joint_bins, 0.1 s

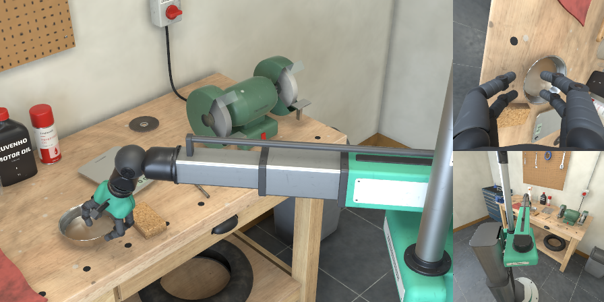R joints -85 142 156 -10 -65 22, 171 875 966, 19 41 -89, 38 81 45, 39, tips 18 -28 146, 18 27 146, -18 28 146, -18 -28 146. Torso joints 856. Camera -957 498 1944, 83 6 -56, 5 -100 -2

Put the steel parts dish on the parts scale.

128 130 130 124 126 140 80 128 128 128 128 128 128 128 128 128 128 128 128 128
